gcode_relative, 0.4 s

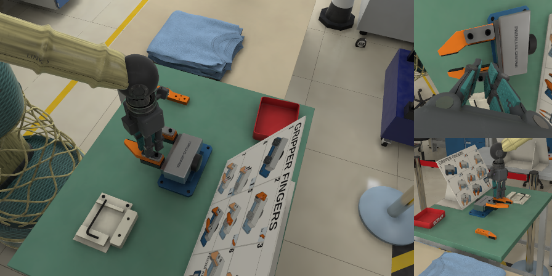R 760 -11 102, 0 0 -100, 90 -44 0, 17. Camera 1060 -401 787, -21 55 -81, 92 38 2

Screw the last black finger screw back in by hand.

G91 G1 X-12.7 Y-0.5 Z-0.1 A0.6 B-0.1 C49.4 S15.7
